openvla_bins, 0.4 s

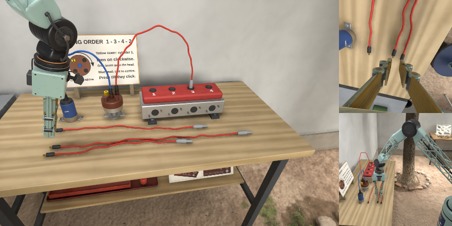R -414 53 697, -33 80 50, 28 59 -75, 24. Base. Camera 569, 3 -82 -58

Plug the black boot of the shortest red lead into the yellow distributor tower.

124 144 122 110 107 181 35 128 128 128
